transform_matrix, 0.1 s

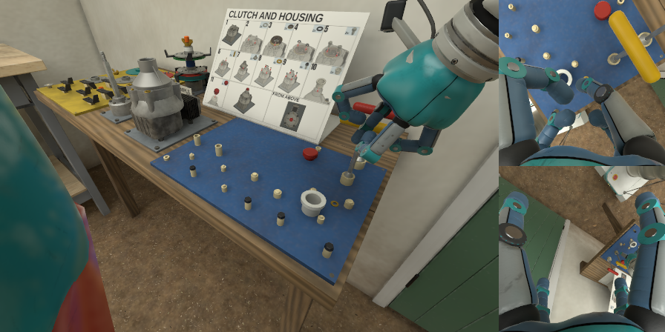R 383 -249 1301, 0 0 -100, 0 100 0, 126, tips 0 -73 123, 72 0 123, 0 72 123, -72 0 123. L 419 151 940, 13 48 -86, 92 26 29, 6, tips 0 0 123, 20 0 92, 0 -19 91, -20 0 91. Base. Head 47 37. Camera 135 64 1089, 54 58 -61, 73 -68 0
right matrix: -1.000 0.000 -0.002 0.383 0.000 1.000 0.000 -0.249 0.002 0.000 -1.000 1.301; gripper: 0.126; thumb: 0.000 -0.073 0.123; index: 0.072 0.000 0.123; middle: 0.000 0.072 0.123; ring: -0.072 0.000 0.123
left matrix: -0.367 0.920 0.134 0.419 0.834 0.263 0.485 0.151 0.411 0.290 -0.864 0.940; gripper: 0.006; thumb: 0.000 0.000 0.123; index: 0.020 0.000 0.092; middle: 0.000 -0.019 0.091; ring: -0.020 0.000 0.091
base: 0.000 0.000 0.000
head: 0.823 0.653

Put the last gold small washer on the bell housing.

right matrix: -1.000 0.000 -0.001 0.383 0.000 1.000 0.000 -0.249 0.001 0.000 -1.000 1.301
left matrix: -0.367 0.920 0.134 0.419 0.834 0.262 0.485 0.151 0.411 0.290 -0.864 0.940; gripper: 0.065; thumb: 0.000 0.047 0.130; index: 0.061 0.000 0.120; middle: 0.000 -0.048 0.121; ring: -0.061 0.000 0.120
head: 0.822 0.652
